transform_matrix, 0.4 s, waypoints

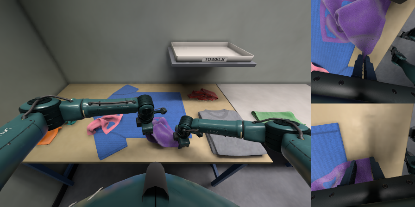R 444 -139 816, 8 0 -100, -99 -11 -8, 34. L 443 43 939, 9 2 -100, -98 -17 -9, 5. Base. Head 0 42. Camera 112 0 1434, 74 0 -67, 0 -100 0
right matrix: 0.112 -0.991 0.077 0.444 -0.994 -0.112 0.005 -0.139 0.004 -0.077 -0.997 0.816; gripper: 0.034
left matrix: 0.167 -0.982 0.092 0.443 -0.986 -0.166 0.017 0.043 -0.001 -0.093 -0.996 0.939; gripper: 0.005
base: 0.000 0.000 0.000
head: -0.001 0.734

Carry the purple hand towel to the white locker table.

right matrix: 0.111 -0.991 0.069 0.444 -0.994 -0.111 0.004 -0.139 0.004 -0.069 -0.998 0.813; gripper: 0.024
left matrix: 0.176 -0.980 0.088 0.444 -0.984 -0.176 0.016 0.043 0.000 -0.090 -0.996 0.939; gripper: 0.008
head: 0.001 0.737
